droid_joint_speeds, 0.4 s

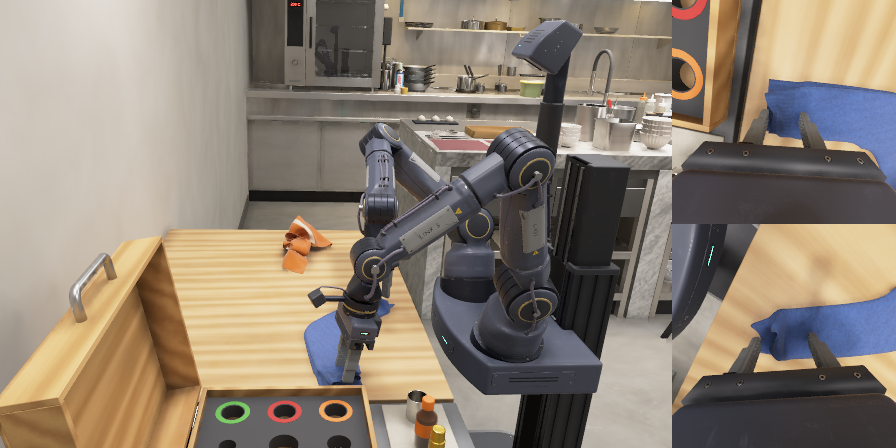R joints -5 50 53 104 -52 73 -49, 355 44 878, -1 0 -100, 75 66 0, 68. L joints 1 17 -13 105 -21 44 7, 453 334 877, 17 2 -99, 16 -99 0, 44. Torso joints 426. Base. Camera 556 1242 1485, -8 -94 -33, -100 7 3

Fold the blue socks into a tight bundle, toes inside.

[0.00, 0.02, -0.02, 0.01, -0.02, -0.02, 0.00, 0.38, -0.05, -0.11, 0.04, -0.10, 0.01, 0.25, -0.07, 0.60, 0.000, 0.000, 0.000, 0.000]
